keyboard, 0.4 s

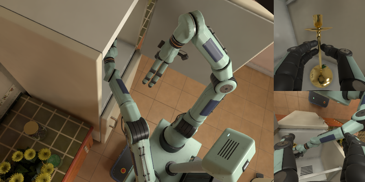R 210 818 452, -27 95 -15, -32 -24 -92, 152, tips 0 -92 177, 15 90 178, -15 90 178. L -30 1020 771, -20 0 98, 98 -1 20, 6, tips 0 15 176, 15 -14 178, -15 -14 178. Camera 1471, 15 92 37, 99 -16 0

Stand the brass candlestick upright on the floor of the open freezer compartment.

L> f1 s5 z27 thumb 0 16 1 index 0 -14 1 middle 0 -16 1
